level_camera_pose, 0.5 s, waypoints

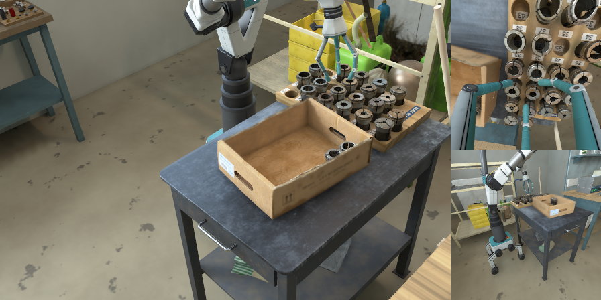R 326 833 1417, 12 97 -20, 94 -5 33, 66, tips 0 -39 199, 34 19 199, -36 20 199. Base. Camera 1771, -5 62 78, 100 8 0
R582708604512597480594495533066t500500500i500500500m500500500 B500500500

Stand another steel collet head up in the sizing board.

R571706555519597485571497570069t500499501i501501500
